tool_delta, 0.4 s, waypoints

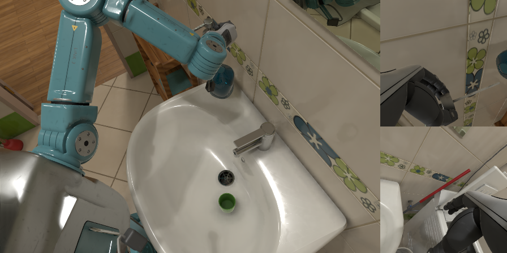R -29 468 -74, 0 100 0, 96 0 -29, 96, tips 15 -12 123, 21 106 124, 4 106 125. L -11 540 574, -43 53 73, -85 2 -52, 31, tips 15 -22 124, 20 -68 126, 4 -68 125. Camera 1712, -12 88 46, 99 13 0

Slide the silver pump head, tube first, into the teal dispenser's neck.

R500500500 L532470517500499500485t502471491i500521493m500510497
